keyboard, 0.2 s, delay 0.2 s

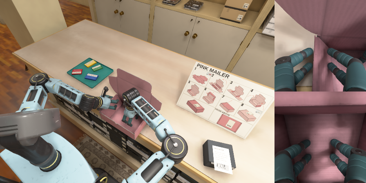R -19 783 462, 0 100 0, -56 0 -83, 41, tips 18 -28 131, 19 29 131, -19 30 131, -19 -29 131. L -134 743 563, 45 70 56, 82 -9 -56, 29, tips 18 22 130, 19 -23 129, -19 -25 129, -19 24 130. Base. Camera 1701, 2 75 66, 100 -2 0

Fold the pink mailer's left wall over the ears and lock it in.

R> thumb 1 0 0 middle 0 -1 -1 L> d2 f5 s2 i4 j6 z4 middle 0 1 0
